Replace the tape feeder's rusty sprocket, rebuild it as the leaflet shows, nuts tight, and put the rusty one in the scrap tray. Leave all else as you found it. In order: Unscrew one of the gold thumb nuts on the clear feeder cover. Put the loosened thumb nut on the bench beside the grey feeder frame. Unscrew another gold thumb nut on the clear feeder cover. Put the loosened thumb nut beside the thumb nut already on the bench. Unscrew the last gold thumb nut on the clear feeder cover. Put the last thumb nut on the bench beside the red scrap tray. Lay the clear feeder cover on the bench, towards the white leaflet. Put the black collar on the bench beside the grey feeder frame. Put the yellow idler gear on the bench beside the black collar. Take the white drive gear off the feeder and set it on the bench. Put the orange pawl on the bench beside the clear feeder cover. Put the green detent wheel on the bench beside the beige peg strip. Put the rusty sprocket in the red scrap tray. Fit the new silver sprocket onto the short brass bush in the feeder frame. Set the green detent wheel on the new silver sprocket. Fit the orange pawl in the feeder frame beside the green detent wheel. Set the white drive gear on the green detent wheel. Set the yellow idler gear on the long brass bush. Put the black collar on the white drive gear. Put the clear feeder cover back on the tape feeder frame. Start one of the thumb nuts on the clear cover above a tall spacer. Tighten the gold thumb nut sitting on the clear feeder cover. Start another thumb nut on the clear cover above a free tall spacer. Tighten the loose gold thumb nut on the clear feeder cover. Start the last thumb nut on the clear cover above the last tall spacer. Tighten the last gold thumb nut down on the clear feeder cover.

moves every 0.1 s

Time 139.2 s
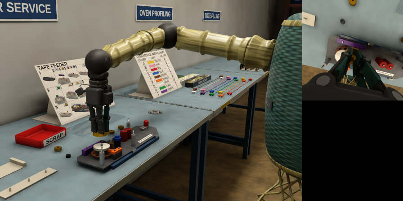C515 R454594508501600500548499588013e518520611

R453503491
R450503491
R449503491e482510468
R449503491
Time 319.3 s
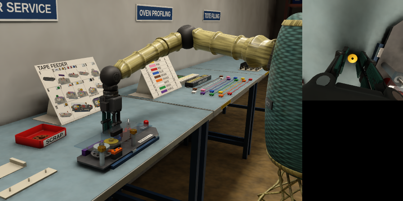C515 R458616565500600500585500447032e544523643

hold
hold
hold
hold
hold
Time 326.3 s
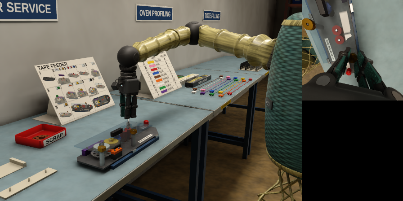C515 R477595556500600500445500584021e552519649

hold
hold
R501501500
R501503500
R500505499
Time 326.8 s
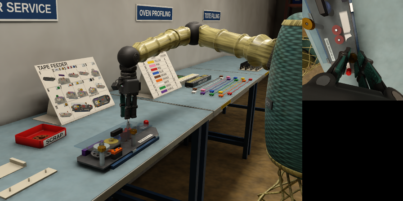C515 R477595557500600500445500584021e552519649

R500505499
R500505500
R500505500
R500505499
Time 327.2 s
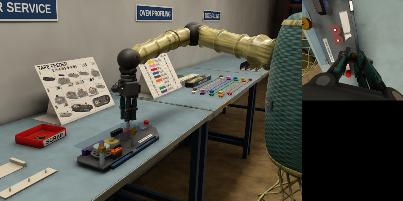C515 R477598556500600500445500584021e552520649

R500505500500500500500
R501505500
R500500500
hold
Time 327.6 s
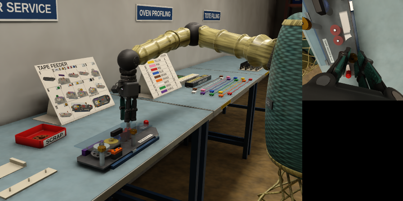C515 R477598556500600500445500584021e552520649

hold
hold
hold
hold
R501500500500516500506
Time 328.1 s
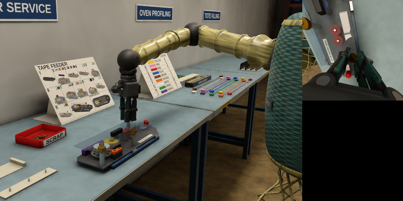C515 R477598556500600500448500586021e552520649

R501500500500533500500
R501500500500543500500
R500500500500549500500e500500500
R500500500500551500500
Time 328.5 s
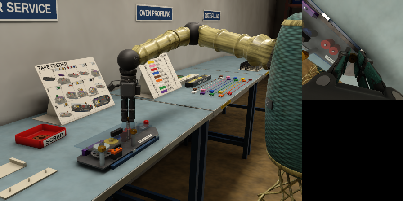C515 R477598556500600500513500599021e552519649

R500500500500551500500
R500500500500551500500
R501500500500551500500e500501500
R501500500501551500500
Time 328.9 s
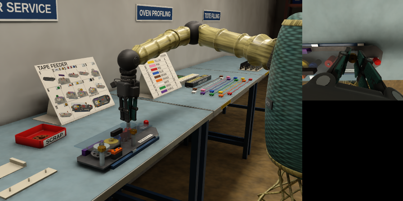C515 R477598556500600500579500562021e552518649

R501500500500551500500
R500500500500551500500
R501500500501551500500e499498499
R501500500501551500500
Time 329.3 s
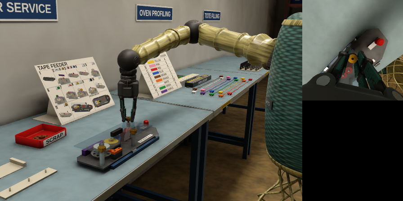C515 R477598556500600500599500488022e552517649

R501500500500551500500
R501500500500551500500
R501500500500551500500e499500499
R501500500500550500500
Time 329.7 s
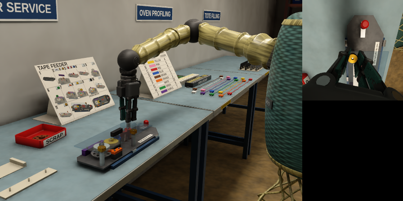C515 R477598556500600500563500422022e552516649

R501500500500551499500
R501500500500551499500
R501500500500551500500e500499499
R501500500500551500500
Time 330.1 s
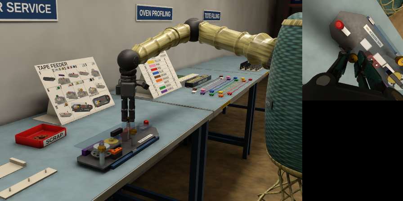C515 R477598556500600500490500401022e552514648

R501500500500551499500
R501500499500550499500e499498499
R501500499501551500500
R501500500501551500500
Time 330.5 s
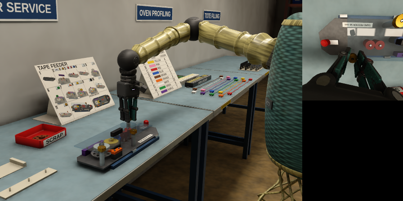C515 R477598556500600500423500436022e552513648

R501500500500550500500e500498499
R501500500500550500500
R501500500500547499500
R501500499500542499500
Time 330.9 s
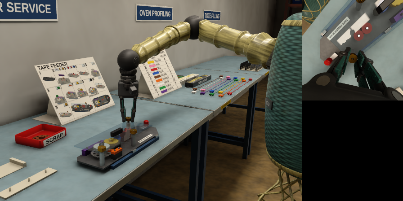C515 R477598556500600499400500504022e552512648

R501500499500528500500e499500499
R501500499500511500500
hold
hold
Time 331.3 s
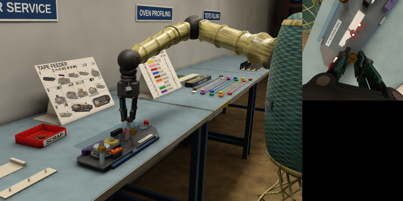C515 R477598556499600499402500521022e552511648

R501500500500483499515
R501500500500466499508
R501500499500456500500
R500500499500451500500e500504501
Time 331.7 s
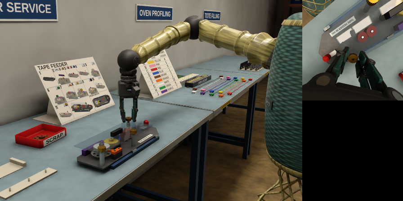C515 R477598556500600499405500470030e552512648

R500500499500449500500
R500500500500449500500e500505501
R500499500500449500500
R500499499500449500500
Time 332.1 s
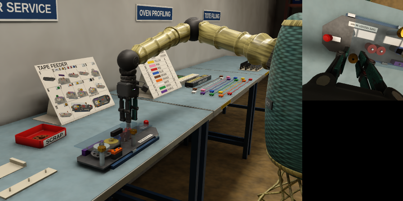C515 R477598557501600500453500412030e551513648

R500500499500450500500e500503501
R500500499500449500500
R500500500500449500500
R500500499500449500500e500504501
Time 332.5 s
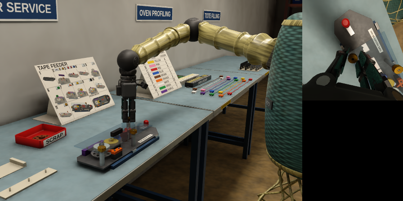C515 R477598557500600500529500404030e551514648

R500500499500449500500
R500500500500449500500
R500499500500450500500e501505502
R501499499500450500500
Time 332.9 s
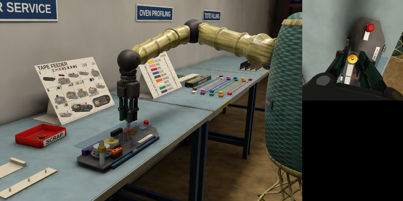C515 R477598556500600501588500452030e551516648

R500500499500449500500
R500500500500449500500
R500499500500449499500e501503501
R500499500500449499500
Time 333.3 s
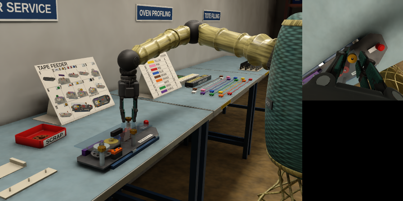C515 R477598556500600500596500527030e552517649

R500500499500450500500
R500500499500450500500e501503502
R500500499500449500500
R500500500500449500500
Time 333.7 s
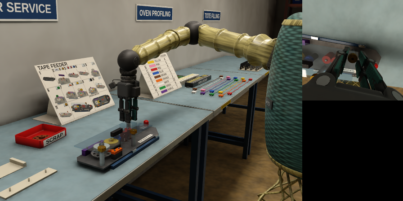C515 R477598556500600500550500587030e552518649

R500500500500449500500e501503501
R500499500500450500500
R500499499500449500500
R500500499500453500500e500504501
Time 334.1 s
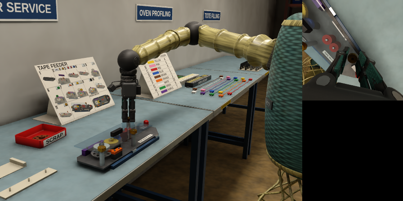C515 R477598556499600500475500597030e552519649

R501500499500459500500
R501500500500472500500
hold
R500500499500498500500
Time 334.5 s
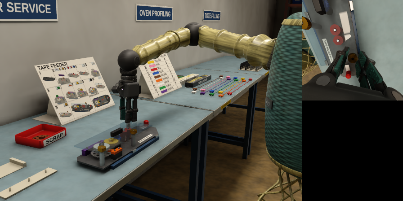C515 R477598556499600500445500584030e552520650

hold
R500500500500501500489
R500499500500512500500
R500499500500528499500
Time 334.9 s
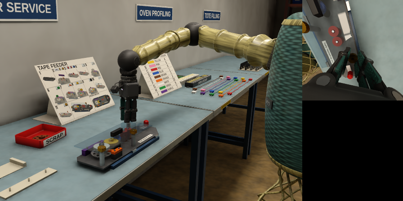C515 R477599556500600500457500590022e552520649

R500499500500540499500
R500499500501547500500e500500500
R500499500501550500495
R500499500500551500500
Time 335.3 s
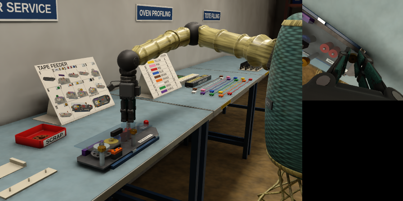C515 R477599556500600500526500596022e552519649

R500499500500551500500
R500499500501551500500e500498500
R500499500501551500500
R500499500501551500500
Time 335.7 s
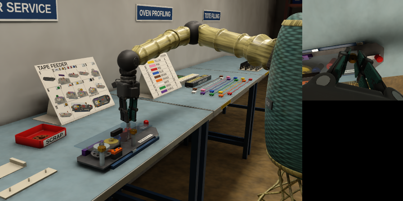C515 R477599556500600500586500550022e552518649

R501499500501551500500e500498500
R501499500500551500500
R501499500500551500500
R501499500501551500500
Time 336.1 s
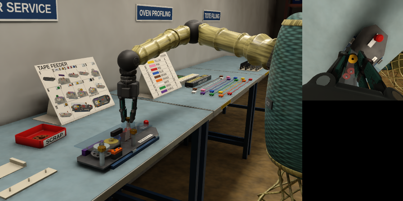C515 R477599556500600500597500475022e552517649

R501499500501551500500e499499499
R501499500500551500500
R501499500500551500500
R501499500501551500500
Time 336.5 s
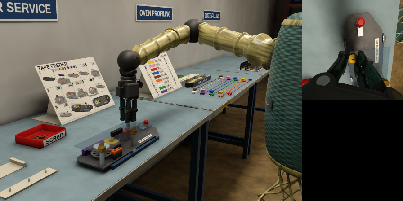C515 R477599556500600500551500414022e552516648

R501499500500551499500e499499499
R501499500500551499500
R501499500500550500500
R501499499501550500500
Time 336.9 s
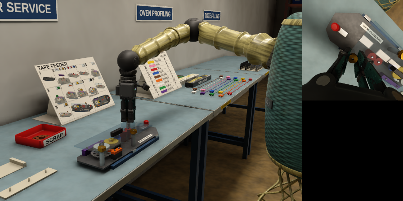C515 R477599556500600500477500403022e552514648

R501499499501551500500e499499499
R501499499500551500500
R501499499500551500500
R501499499500551500500
